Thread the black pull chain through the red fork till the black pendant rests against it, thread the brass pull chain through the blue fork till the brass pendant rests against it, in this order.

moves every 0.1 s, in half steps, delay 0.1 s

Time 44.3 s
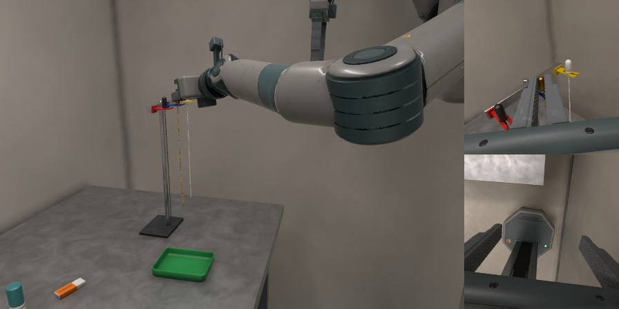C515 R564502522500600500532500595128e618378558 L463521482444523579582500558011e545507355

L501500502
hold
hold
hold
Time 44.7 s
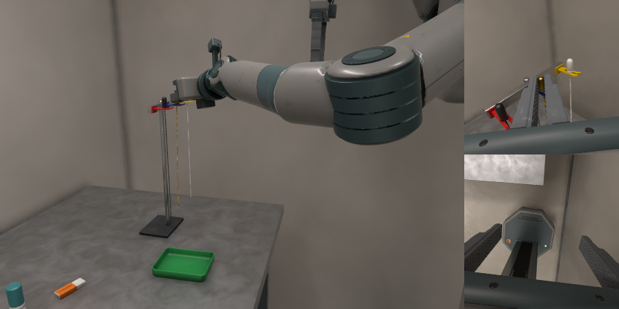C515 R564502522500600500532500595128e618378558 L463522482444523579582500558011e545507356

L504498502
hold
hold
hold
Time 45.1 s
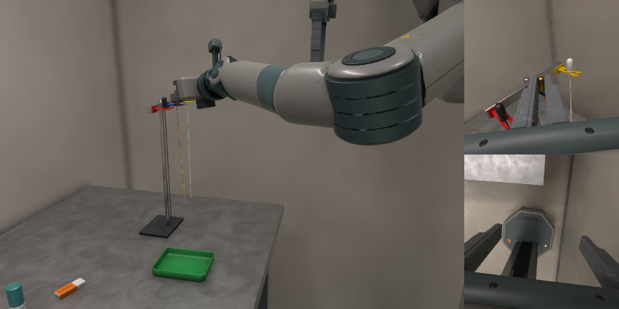C515 R564502522500600500532500595128e618378558 L463522482444523579582500558011e545507356

hold
hold
hold
hold
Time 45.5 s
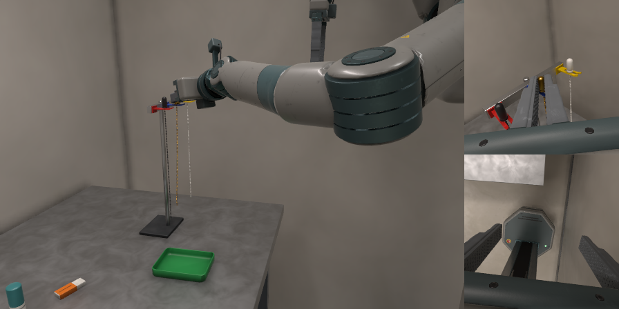C515 R564502522500600500532500595128e618378558 L463522482444523579582500558011e545507356

hold
hold
hold
hold
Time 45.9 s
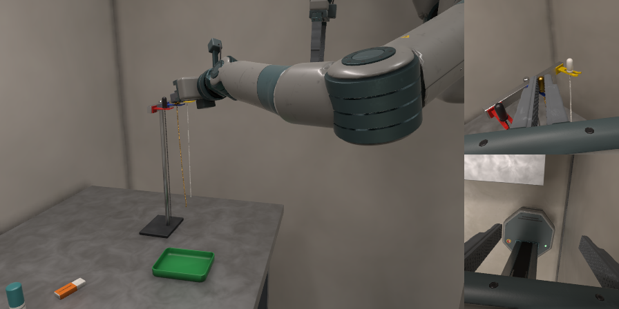C515 R564502522500600500532500595128e618378558 L463522482444523579582500558011e545507356

hold
hold
hold
hold
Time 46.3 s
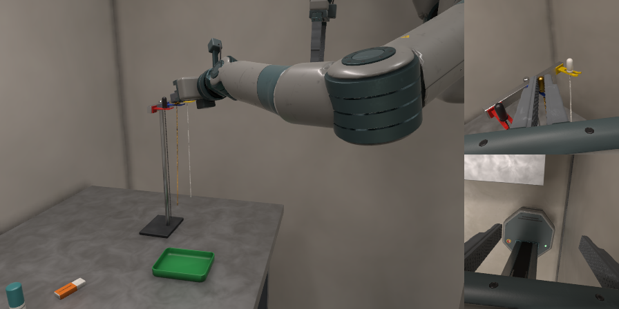C515 R564502522500600500532500595128e618378558 L463522482444523579582500558011e545507356

hold
hold
hold
hold
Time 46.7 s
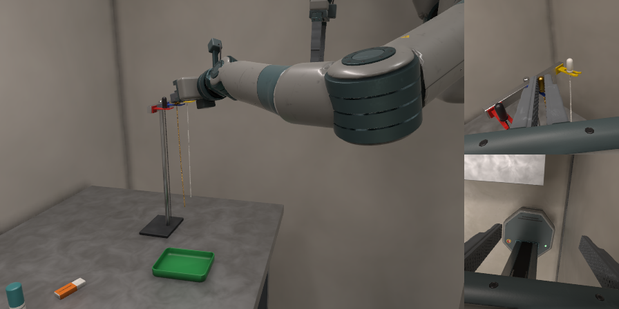C515 R564502522500600500532500595128e618378558 L463522482444523579582500558011e545507356

hold
hold
hold
hold
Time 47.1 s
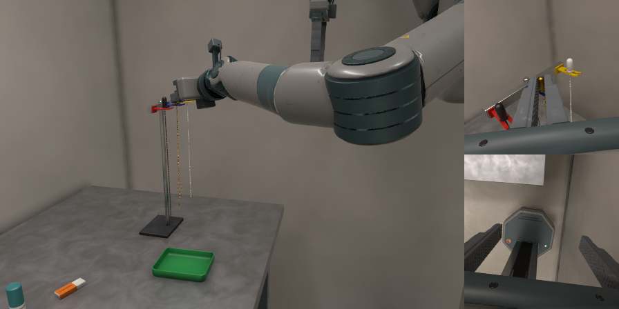C515 R564502522500600500532500595128e618378558 L463522482444523579582500558011e545507356

L504498502500500500512
hold
hold
hold
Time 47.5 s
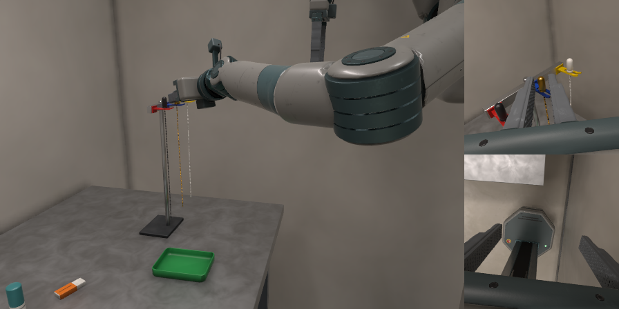C515 R564502522500600500532500595128e618378558 L463522482444523579582500558023e545507356

hold
L504496499
L507492496
L512488490
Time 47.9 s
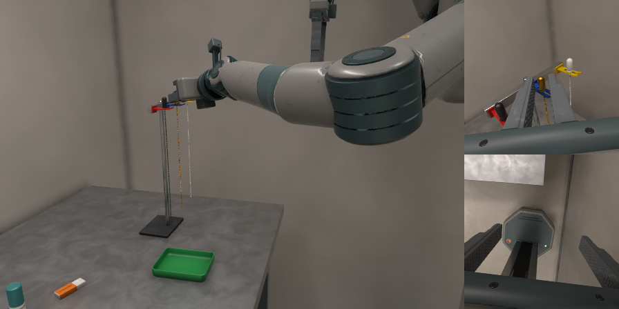C515 R564502522500600500532500595128e618378558 L463522482444523579582500558023e545507356

L520482483
L532480473
L547476466500500500522
L563478463
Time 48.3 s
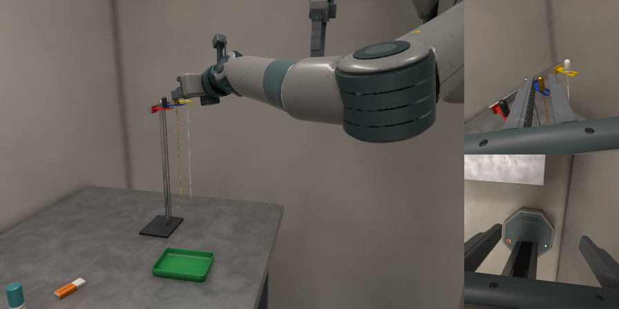C515 R564502522500600500532500595128e618378558 L466519478444523579581500558023e547505352

L579480463
L583484465
L581484469
L565488478
